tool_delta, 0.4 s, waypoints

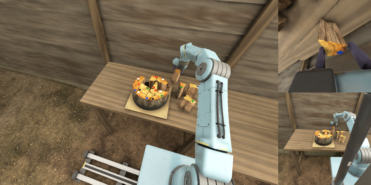R 325 615 691, 9 99 9, -70 0 72, 57. Base. Camera 733, 0 79 62, 100 0 0

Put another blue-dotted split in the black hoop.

R499502500500500500460 B500500500
